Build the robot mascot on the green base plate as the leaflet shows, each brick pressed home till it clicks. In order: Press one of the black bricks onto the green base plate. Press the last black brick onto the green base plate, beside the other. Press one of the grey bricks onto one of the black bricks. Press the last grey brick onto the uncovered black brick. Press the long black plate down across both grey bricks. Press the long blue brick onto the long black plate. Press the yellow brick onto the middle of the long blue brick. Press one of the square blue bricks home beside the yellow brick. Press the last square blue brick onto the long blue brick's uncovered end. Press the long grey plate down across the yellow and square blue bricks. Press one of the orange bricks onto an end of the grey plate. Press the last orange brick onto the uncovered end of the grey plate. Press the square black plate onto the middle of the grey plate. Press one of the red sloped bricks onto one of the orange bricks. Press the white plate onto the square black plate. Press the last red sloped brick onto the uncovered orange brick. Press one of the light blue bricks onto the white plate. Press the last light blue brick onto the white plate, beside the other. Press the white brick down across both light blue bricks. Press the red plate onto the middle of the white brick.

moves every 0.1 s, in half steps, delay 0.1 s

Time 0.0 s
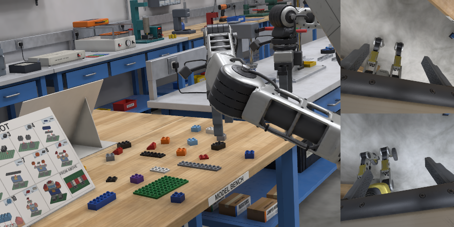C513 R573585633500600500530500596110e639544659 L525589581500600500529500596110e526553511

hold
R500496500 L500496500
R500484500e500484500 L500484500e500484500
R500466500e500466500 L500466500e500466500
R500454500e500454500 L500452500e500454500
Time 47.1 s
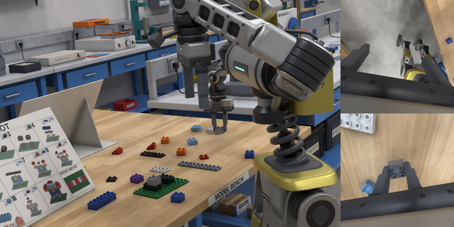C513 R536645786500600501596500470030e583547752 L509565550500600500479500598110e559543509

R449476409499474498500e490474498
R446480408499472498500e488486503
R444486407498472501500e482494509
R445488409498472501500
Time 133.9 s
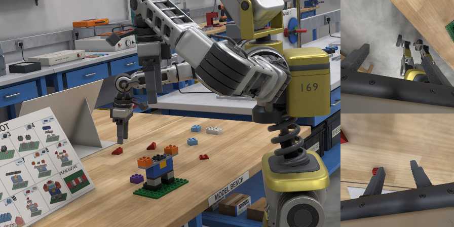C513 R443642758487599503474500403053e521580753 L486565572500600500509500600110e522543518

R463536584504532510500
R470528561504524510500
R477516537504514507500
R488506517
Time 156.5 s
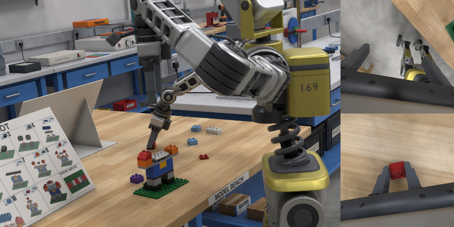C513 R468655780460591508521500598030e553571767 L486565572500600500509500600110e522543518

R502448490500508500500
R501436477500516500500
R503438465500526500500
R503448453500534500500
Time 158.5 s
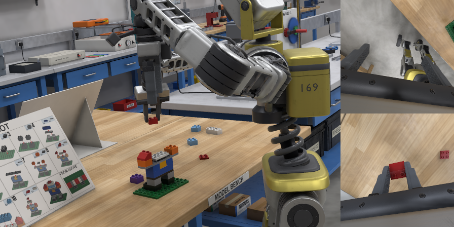C513 R476616723494593536599500516030e524568757 L486565572500600500509500600110e521543518

R528506422500538500500e442468464
R525506430500538500500e446470460
R523504437500538500500e452470460 Le503498497
R523502440501538499500e456464459
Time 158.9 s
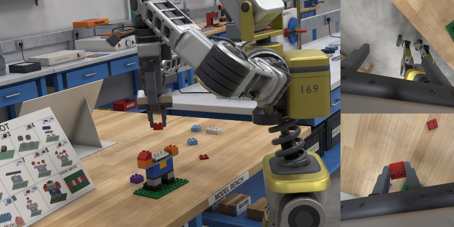C513 R481617708503593537600500492030e515563751 L486565571500600500509500600110e521544518

R523504443501538499500e459466456
R520504443501540499500e462464453
R520506446501540499500e466470455
R520506446503538500500e469486458
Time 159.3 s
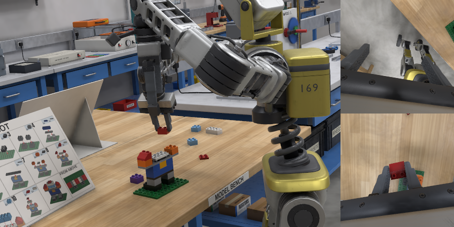C513 R486618696514592536593500465030e506556742 L486565572500600500509500600110e522543518

R520510448501536499500
R519516453501532499500
R512522469501520499500
R506524486500510500500
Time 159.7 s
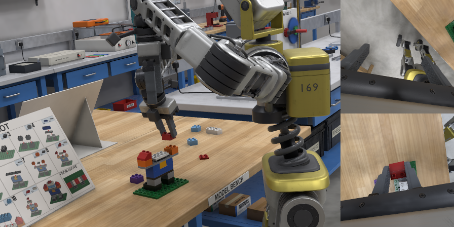C513 R490620685524591533581500441030e500555733 L486565572500600500509500600110e522543518

R502518496
R500508500
hold
hold
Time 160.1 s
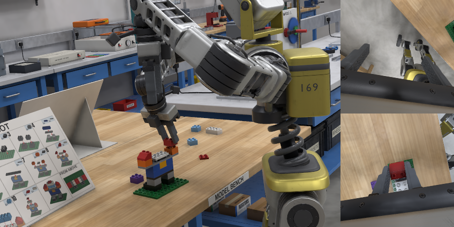C513 R491624683525591532578500438030e499557732 L486565572500600500509500600110e522543518

hold
hold
hold
R500500503
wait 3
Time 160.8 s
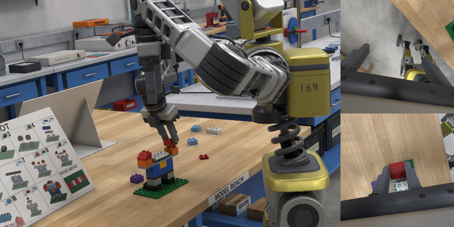C513 R491624683525591532578500438030e499557733 L486565572500600500509500600110e522543518

R501504499
R501506499
R500508500
R500508500
R500514500
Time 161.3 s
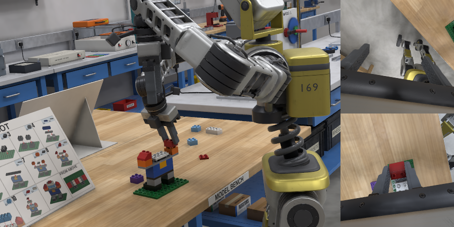C513 R491625683525591532578500438030e499558732 L486565572500600500509500600110e522543518

R500522500
R500524500
hold
hold
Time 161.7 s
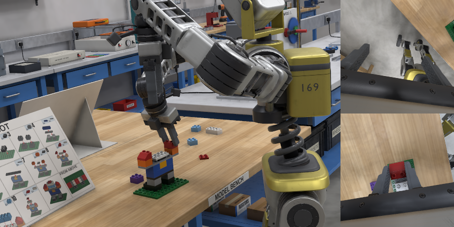C513 R491626683525591532578500438030e499559732 L487565571500600500509500600110e522543518

hold
R500508500
R500502500499500499524
hold
hold
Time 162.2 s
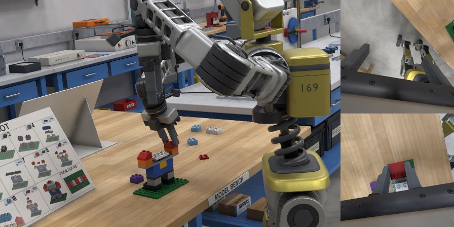C513 R491626683526591532578500438045e499559732 L486565572500600500509500600110e522543518

hold
R500496500
R500484500
R501468504
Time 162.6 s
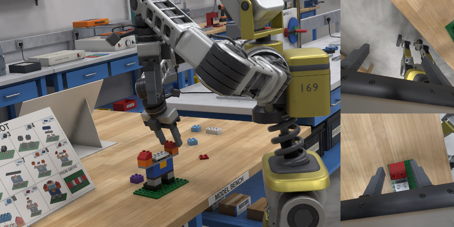C513 R491626683526591532578500438054e499559732 L486565572500600500509500600110e522543518

R503456527
R507452554499496501500
R510468584499494501500
R513488602499494501500
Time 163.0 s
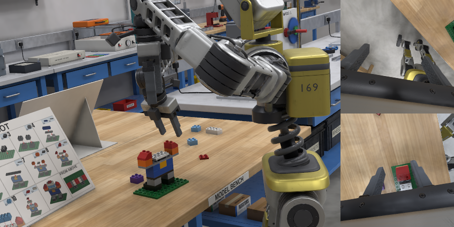C513 R492618689525592532579500439054e503555738 L486565571500600500509500600110e522543518

R514502612499494501500
R513506614499494501500e592506575
R513510614499494501500e595504564
R514514612499496501500
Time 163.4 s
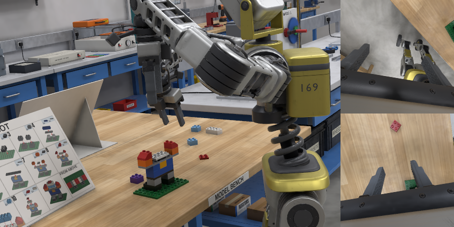C513 R495617715522593531582500443054e526555758 L486565572500600500509500600110e522543518

R513518611497496503500
R512518612497498503500
R513522611497498503500
R512522609497498503500
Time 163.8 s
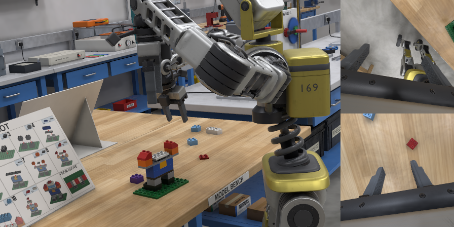C513 R498621739520594529583500444054e546560766 L486565572500600500509500600110e522543518

R512524609496498504500
R512524609496500504500
R512526609496500504500
R512526609496500504500
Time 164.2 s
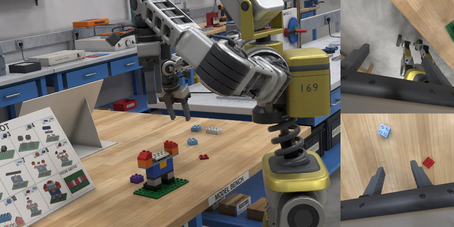C513 R501626762517595525583500445054e561563768 L486565572500600500509500600110e522543518

R513528608496500504500
R515530607496498504500
R516532605496498504500
R518532607
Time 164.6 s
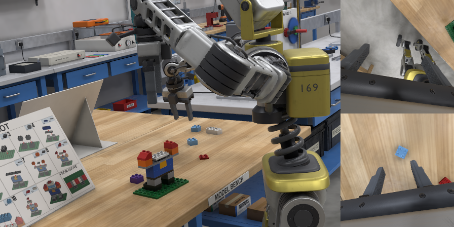C513 R503631782515596522584500445054e566564768 L486565572500600500509500600110e522543518

R518532607497498503500
R519534605496496504500
R522534603497496503500
R523536601499494501500
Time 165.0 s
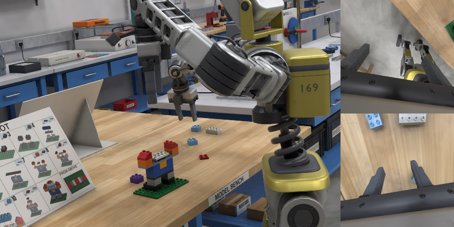C513 R509639808512597519585499447054e563564768 L486565572500600500509500600110e522543518

R525536597499492501500e448504500
R524534590500492503500e436508496
R517524569500494503500
R510516543501496501500
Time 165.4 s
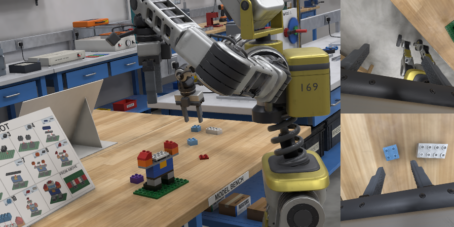C513 R514646826511598518587499450054e554565767 L486565572500600500509500600110e522543518

R502508520
R498502507501498501500
hold
hold
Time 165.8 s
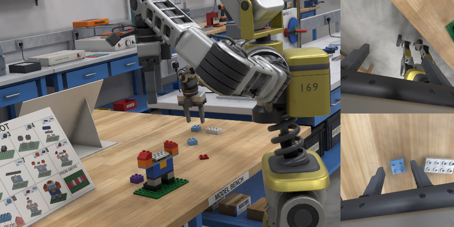C513 R515648832510598518588500452054e548568766 L486565572500600500509500600110e522543518

R499502499
hold
R500508500500500500493
R500522500
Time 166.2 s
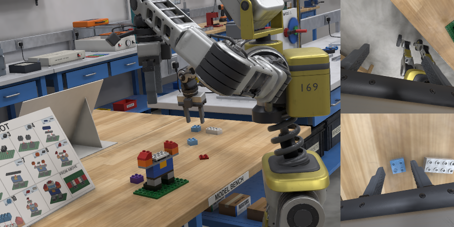C513 R515648832509598519588501452054e548568766 L486565572500600500509500600110e522543518

R499532499499502499500
R501534499
R500524500500500500500
R500512500
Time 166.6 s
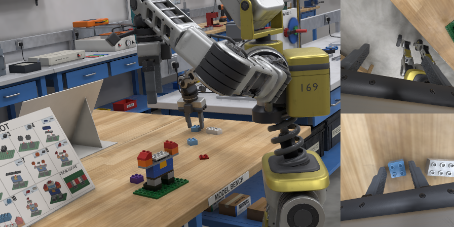C513 R515655832510598518588500452047e544573765 L486565572500600500509500600110e522543518

R500502500500500500503
hold
R500500500500500500460
R499500499500500500460
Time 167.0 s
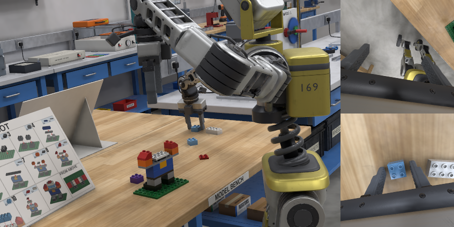C513 R515655832510598518588500452042e544573765 L486565572500600500509500600110e522543518

R500500500500500500460
R500500500500500500490
R500500500500500500490
R500500500500500500490
R500492500
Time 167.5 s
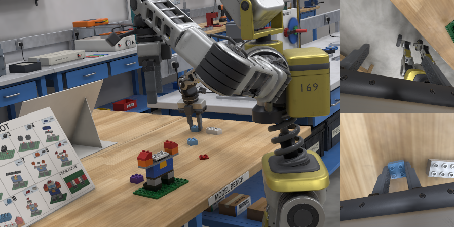C513 R515655832510598518588500452030e544573765 L486565572500600500509500600110e522543518

R500476500
R497458491
R494442473500502500500
R485440446500504500500
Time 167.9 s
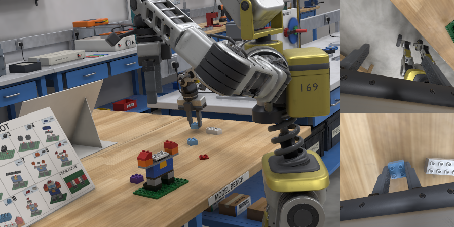C513 R515651831510598518588500452030e547569766 L486565572500600500509500600110e522543518

R477450420499508501500
R471460404500508500500
R470466397499508499500
R470470394499508499500
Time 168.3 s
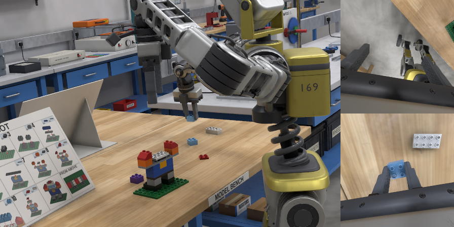C513 R511640816510598518586501448030e562564768 L486565572500600500509500600110e522543518

R470472394499506499500
R470474394499506499500
R470474394497506500500
R471474393497506500500
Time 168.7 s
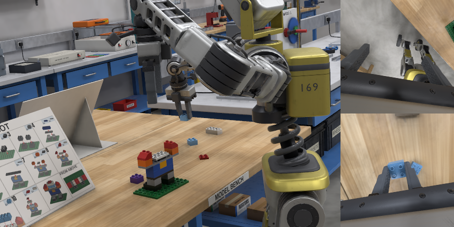C513 R503632791511598518583501444030e566563768 L486565572500600500509500600110e522543518

R473476392
R473476392499502499500
R473474392499502499500
R474474393
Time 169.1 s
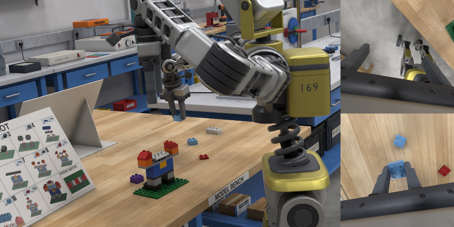C513 R497626768512598518581501442030e560562768 L486565572500600500509500600110e522543518

R474476393e448482497 Le500502500
R475476394497502500500e441476492
R475474394
R477478393
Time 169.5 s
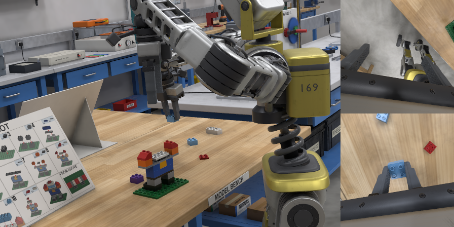C513 R492622749512598517581501441030e552559767 L486565572500600500509500600110e522543518

R478480392
R478482392
R478484392e415474462
R480488390
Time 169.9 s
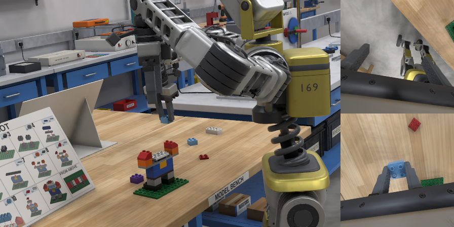C513 R487617723512598517580500441030e531554760 L486565572500600500509500600110e522543518

R480488390
R481492389500502500500
R481494389
R484500389499502499500e423486424
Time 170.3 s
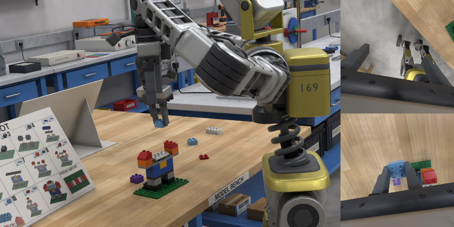C513 R483615699512598517580500440030e512550748 L486565572500600500509500600110e522543518

R484502389497504500500
R482508393499504501500
R484514398
R489526420500502500500
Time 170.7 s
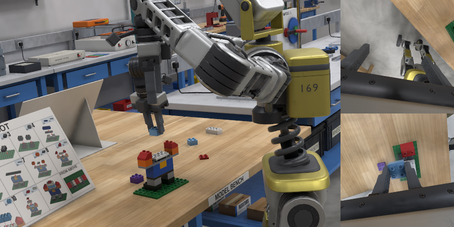C513 R480615679513598516579500438030e502549734 L486565572500600500509500600110e521543518

R495538453
R498544483
R499536499
R500526500
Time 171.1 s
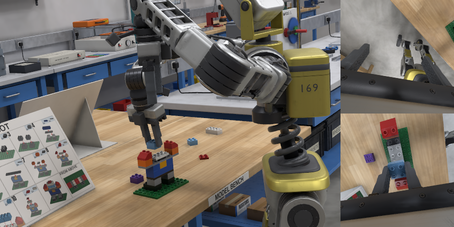C513 R478623667513598516578500437030e495554724 L486565572500600500509500600110e521543518

R500514500
hold
hold
hold
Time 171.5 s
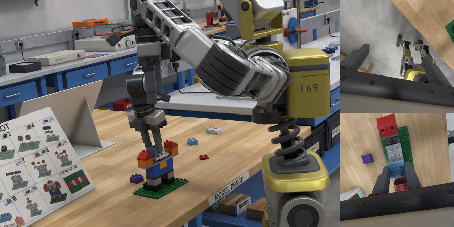C513 R478626667513598516578500438030e495555724 L486565572500600500509500600110e521543518

R501500501
R501502501
R500504500
R500506500
R500508500
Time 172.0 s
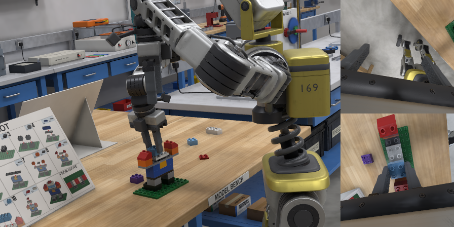C513 R478626667513598516578500438030e495556724 L486565572500600500509500600110e522543518

R500508500
R500512500
R500520500
hold
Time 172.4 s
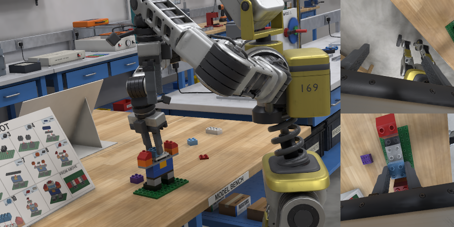C513 R478627667513598516578500438030e495556724 L486565572500600500509500600110e521543518

R500514500
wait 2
R500508500
R500502500499500501524
hold
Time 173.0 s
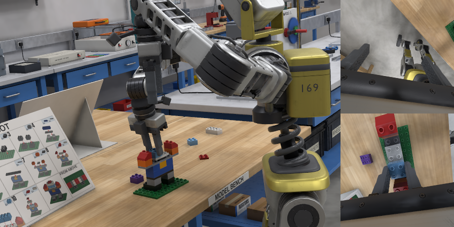C513 R478628667513598516578500438035e495556724 L486565572500600500509500600110e522543518

R500500500
hold
R500496500
R500486500
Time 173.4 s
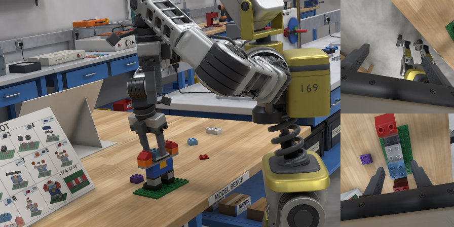C513 R478628667513598516578500438054e495556724 L486565572500600500509500600110e521543518

R501470504
R506450521500504500500
R513442543499508501500
R522454570496512501500
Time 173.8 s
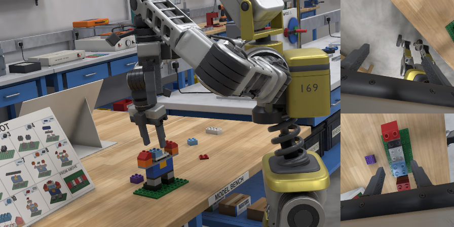C513 R480619672512598515576500435054e498552729 L486565571500600500509500600110e521543518

R528474592494514503500e566482591
R532490604496516504500
R530502606497516503500
R529514604497514503500
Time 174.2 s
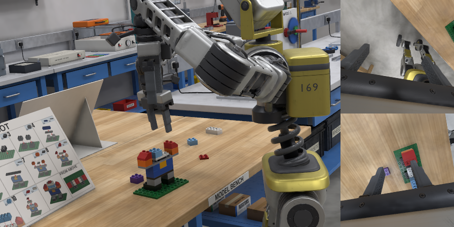C513 R485615690511599511570500428054e509550744 L486565572500600500509500600110e522543518

R528524603497514503500
R528532603498514504500
R526538601498512504500
R525540600498512504500
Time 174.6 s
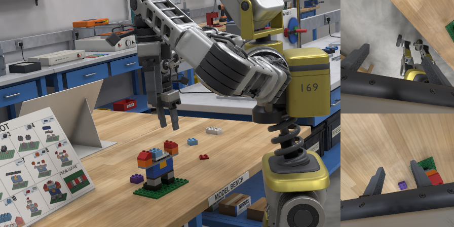C513 R491621712509599507562500421054e530555760 L486565572500600500509500600110e522543518

R526540601499512501500
R526540601497512503500
R526540599498514504500
R526540599498514504500
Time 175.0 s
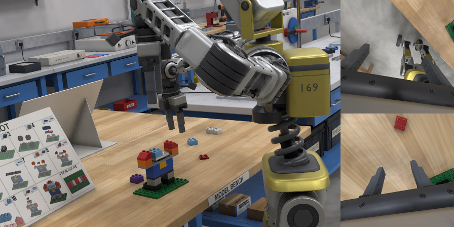C513 R497630733507600504555499416054e551561767 L486565572500600500509500600110e522543518

R525540600498514504500
R526540601498514504500
R526538601500514506500
R525538600500514506500
